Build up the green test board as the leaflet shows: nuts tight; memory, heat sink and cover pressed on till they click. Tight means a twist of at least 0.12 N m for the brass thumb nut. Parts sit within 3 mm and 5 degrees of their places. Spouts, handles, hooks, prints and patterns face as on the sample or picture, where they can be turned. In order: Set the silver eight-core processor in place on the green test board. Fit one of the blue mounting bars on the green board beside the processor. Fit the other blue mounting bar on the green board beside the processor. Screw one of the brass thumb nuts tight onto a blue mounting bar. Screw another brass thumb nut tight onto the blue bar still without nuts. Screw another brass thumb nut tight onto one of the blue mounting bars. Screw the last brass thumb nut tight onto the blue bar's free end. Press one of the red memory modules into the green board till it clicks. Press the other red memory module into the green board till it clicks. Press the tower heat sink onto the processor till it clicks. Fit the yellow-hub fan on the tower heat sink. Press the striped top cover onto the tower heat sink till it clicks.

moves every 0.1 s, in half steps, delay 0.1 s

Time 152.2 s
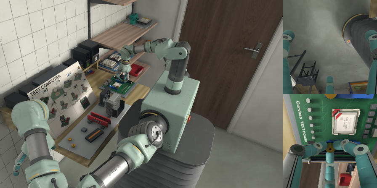C537 R498743606500600500441500581014t500486645i514508645m487508645e558656581 L436679371500600500510500599142t500582647i571459647m429459647e473643316

R502500499500514500500t500502499i495497498m506496497
R502500499500552500500t500505498i491495496m509494496e491496499 Le497500503
R502500499500594500500m509495495
R501500497500626500500
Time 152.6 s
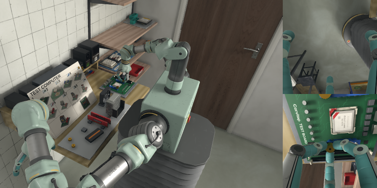C537 R498743606500600500461500592014t500485645i514507645m488507645e558655581 L436679371500600500510500599142t500582647i571459647m429459647e473643316

R501498497500642500500
R501500497500646500500m508495496
R500500500500648500500
R502500499500648500500
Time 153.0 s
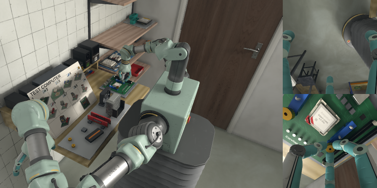C537 R498743606500600500538500592014t500485645i514507645m488507645e558656581 L436679371500600500510500599142t500582647i571459647m429459647e473643316

R502500499500648500500
R502500499500648500500
R502500499500648500500e496500501
R503500501500648500500
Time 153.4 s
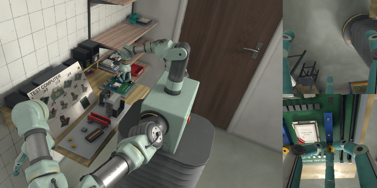C537 R498743606500600500594500535014t500485645i514507645m488507645e559657581 L436679371500600500510500599142t500582647i571459647m429459647e473643316

R503500501500646500500
R503500501500646500500
R503500501500648500500
R503500501500648500500
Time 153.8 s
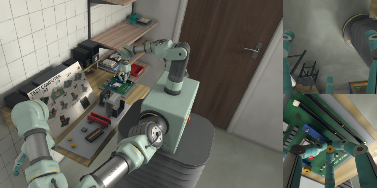C537 R498743606500600500589500455014t500485645i514507645m488507645e559658581 L436679371500600500510500599142t500582647i571459647m429459647e473643316

R504500500500648500500
R504500499500648500500
R504500499500648500500
R504500499500646500500
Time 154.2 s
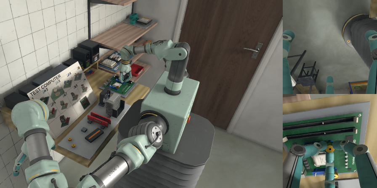C537 R498743606499600500527500404014t500485645i514507645m487507645e560659581 L436679371500600500510500599142t500582647i571459647m429459647e473643316

R504500499500646500500e494504500
R504500499499646498500
R504500499498646501500
R504500499498648501500
